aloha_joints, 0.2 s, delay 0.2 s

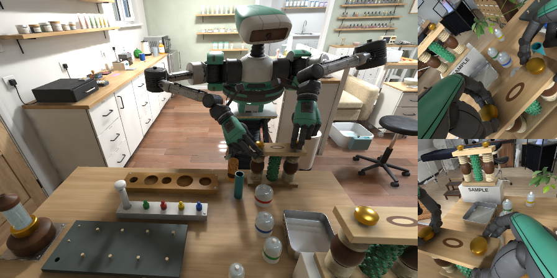R joints 101 61 -97 116 69 -32 84, 534 -62 150, 2 70 -71, 100 -1 1, 52, tips 16 13 124, 24 80 125, 6 80 125, -10 42 56, -22 42 51. L joints 125 39 -108 108 78 -62 59, 535 63 172, 0 1 -100, -97 26 0, 20, tips 16 -29 124, 23 -63 125, 6 -65 124, -10 -41 57, -21 -41 52. Torso joints 236. Base. Camera 1111 -194 530, -86 -4 -51, -3 100 -2
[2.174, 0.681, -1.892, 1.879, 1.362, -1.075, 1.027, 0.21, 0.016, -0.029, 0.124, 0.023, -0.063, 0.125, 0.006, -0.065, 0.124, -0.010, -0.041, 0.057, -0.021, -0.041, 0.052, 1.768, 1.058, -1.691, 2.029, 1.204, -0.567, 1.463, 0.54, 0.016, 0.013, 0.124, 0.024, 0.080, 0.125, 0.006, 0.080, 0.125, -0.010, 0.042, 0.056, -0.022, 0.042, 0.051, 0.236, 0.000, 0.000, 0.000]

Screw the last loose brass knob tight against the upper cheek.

[1.937, 0.754, -1.668, 1.649, 1.913, -0.998, -0.286, 0.05, 0.017, -0.052, 0.116, 0.023, -0.055, 0.122, 0.006, -0.056, 0.121, -0.011, -0.042, 0.056, -0.021, -0.042, 0.051, 1.769, 1.059, -1.691, 2.028, 1.215, -0.566, 1.454, 0.39, 0.016, 0.043, 0.118, 0.023, 0.065, 0.123, 0.006, 0.065, 0.122, -0.010, 0.043, 0.056, -0.021, 0.041, 0.052, 0.236, 0.000, 0.000, 0.000]
